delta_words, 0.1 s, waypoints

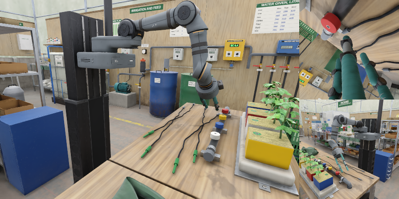R 357 249 867, 46 67 58, -43 74 -52, 51. Base. Camera 320, 1 25 97, 100 -2 0

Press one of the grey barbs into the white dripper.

R right 1 tipaway 0 close 30 B500500500
